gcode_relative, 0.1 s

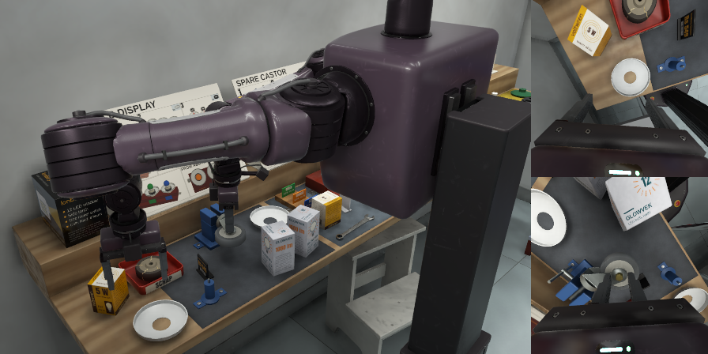R 457 55 117, 0 0 -100, -75 66 0, 30. L 403 357 153, 0 0 -100, -50 -87 0, 96. Base. Camera -343 743 810, 62 -63 -47, -72 -69 -1

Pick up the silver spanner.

T1 G91 G1 X-9.0 Y-13.2 Z7.1 A0.0 B0.0 C1.7 S29.8
T2 G91 G1 X0.3 Y0.6 Z-0.3
